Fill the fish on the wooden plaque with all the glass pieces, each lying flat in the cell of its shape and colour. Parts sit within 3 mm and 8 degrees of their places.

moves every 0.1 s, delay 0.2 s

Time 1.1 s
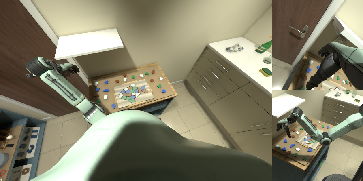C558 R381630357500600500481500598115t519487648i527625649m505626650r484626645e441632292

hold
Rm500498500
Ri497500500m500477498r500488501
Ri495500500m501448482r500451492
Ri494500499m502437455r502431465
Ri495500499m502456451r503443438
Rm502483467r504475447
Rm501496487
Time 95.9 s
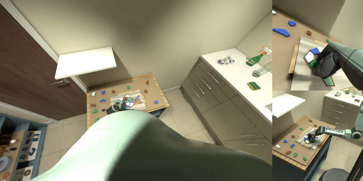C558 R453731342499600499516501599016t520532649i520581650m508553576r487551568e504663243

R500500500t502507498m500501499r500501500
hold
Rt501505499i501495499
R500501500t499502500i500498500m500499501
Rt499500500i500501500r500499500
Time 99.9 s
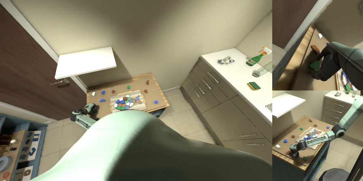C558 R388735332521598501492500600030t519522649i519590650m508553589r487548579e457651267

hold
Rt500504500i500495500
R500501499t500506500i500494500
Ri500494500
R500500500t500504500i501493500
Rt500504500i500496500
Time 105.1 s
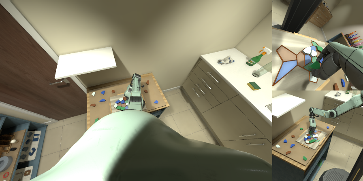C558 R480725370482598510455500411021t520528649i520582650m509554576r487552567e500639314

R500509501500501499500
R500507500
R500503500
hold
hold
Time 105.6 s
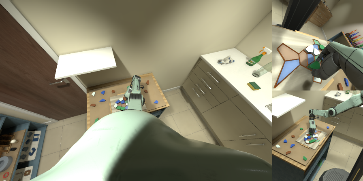C558 R480731370483598509453500412021t520528649i520582650m509554576r487552567e500636317

R500501500t500504499i500496499
R500502500t500499500i500499500
Ri500501500
hold
R500496500t500499500i500501500
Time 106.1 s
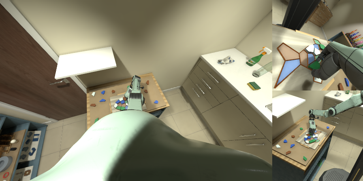C558 R480732370483598509453500412023t520526649i520583650m509554576r487552567e500635318

R501491500i500501500
R503486499500502500500t500497500i499503500
R507483499500505500500t500498500i500504500m500499506r500498505
R518484497499512499500m500499507r500499506
R531487496498521498500m499500507r500499506
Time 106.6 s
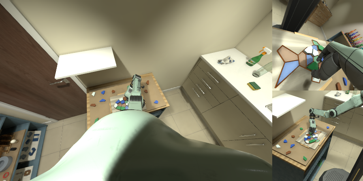C558 R482726370484598510450500413027t519524649i519587650m509553577r487551569e501640312

R543493495498529498500m499500507r500499506
R551497494497534498500m500500506r500498505
R555500494496537498500m500499504r500498504
R554500494496537498500m500500502
R554500494497537498500r500500502
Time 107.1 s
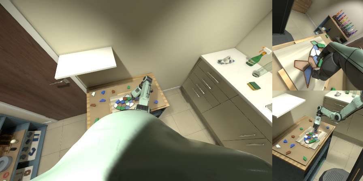C558 R505722368493599511412499452027t519524649i520588650m508552588r487549578e513648299

R554501495497537499500
R554500495496537500500
R555500495496536500500
R555501495496536500500
R552504495496535500500
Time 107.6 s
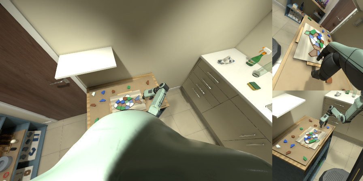C558 R536722365500600505402499521027t519524649i520588650m508552589r487549580e524652288

R544506496497529500500
R534507496498523500500
R521508498499514500500
R509509499500506499500
R502507500
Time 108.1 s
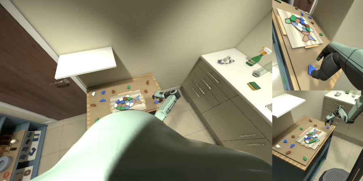C558 R557725363499600500423500564027t519524649i520588650m508552589r487549580e529652283

R500505500500500499500
hold
hold
hold
R500508500t500499500i500501500
R500516500
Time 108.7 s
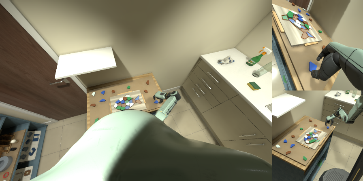C558 R558727363500600500425500566027t519524649i520588650m508552589r487549580e530652283

R500516500
R501512500
R501508500
R500504500
R500501500
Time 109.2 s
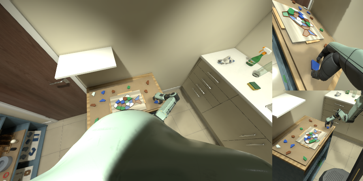C558 R558734363500600500425500566029t519523649i520589650m508552589r487549580e532651285

hold
hold
R500501500t500502500i499498500
R499502500t500505500i500494500
hold
R500500500t500504500i500494500
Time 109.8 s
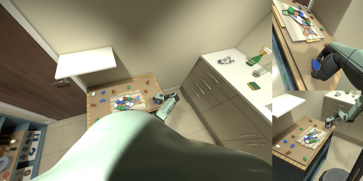C558 R558735363500600500425500566027t519524649i520588650m508552589r487549580e532651285

Rt500504500i500494500
Ri501494500
Rt500500499i500497499
R500499500t501504499i501494498m500500499r500500498
R500495500t501508499i501492498m500500496r500500496
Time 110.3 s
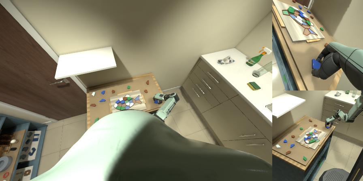C558 R558735363500600500425500566019t519529649i520582651m508552589r487549580e532651285

R499490499
R497483499500502500500m500500496r500500496
R495478500500505500500m500500496r500500497
R487479500500511500500m500500496r500500497
R479483501500518500500m500500496r500501497
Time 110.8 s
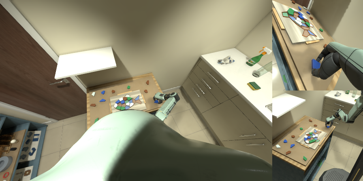C558 R558730363500600500427500568018t520529649i520580650m508552584r487549575e529653281

R472488500500524500500
R469493500500527500500m500500496r500501497
R467496500500528500500
R469498500500527500500m500501497r500501497
R472500500501525500500
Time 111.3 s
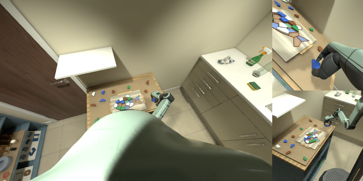C558 R546723363500600499454501589018t520529649i520580650m508553579r487550571e515660269

R474500501501523500500
R475500501501522501500r500501499
R477500500501521501500
R478500500500520500500
R478500500500519500500
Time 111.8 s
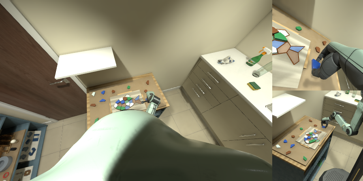C558 R531722363500600500500500600019t520529649i520580650m508554576r487551568e503663254

R478500500500519500500
R478500500500519500500
R478500500500520500500
R477500501500520501500
R477500501500520501500
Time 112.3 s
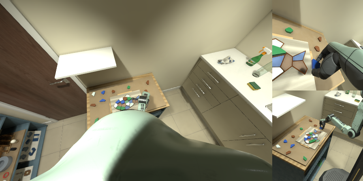C558 R518722362500600500540500592019t520529649i520580650m508554576r487552567e500663248

R475500501500522500500
R473500501500524500500
R471500501500526500500
R469501500500528500500
R467501501499530501500
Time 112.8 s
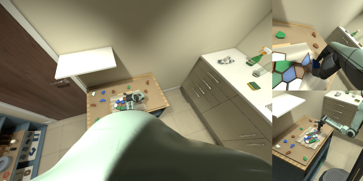C558 R505722363500600500571500571019t520529649i520580650m508554576r487552567e499663253

R467501501499530501500
R468502501499528501500
R474504500499522501500
R485505500499513501500
R495505500499506501500
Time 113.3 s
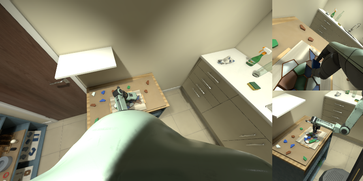C558 R488723362501600501597499524019t520529649i520580650m508554576r487552567e491660270

R499504500
hold
hold
hold
R500507500499500500500
